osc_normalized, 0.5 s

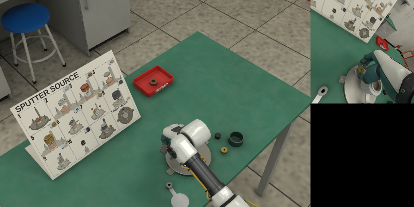R 568 -386 71, 0 0 -100, 98 -20 0, 16, tips 15 31 124, 24 62 125, 6 63 125, -10 42 56, -22 42 51. Base. Camera 35 178 1166, 50 -45 -74, -68 -73 -1

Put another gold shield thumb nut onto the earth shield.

[-0.003, 0.001, -0.042, 0.000, 0.000, 0.000, 0.96, 0.000, 0.000, 0.000, 0.000, 0.000, 0.000, 0.000, 0.000, 0.000, 0.000, 0.000, 0.000, 0.000, 0.000, 0.000, 0.000, 0.000, 0.000]
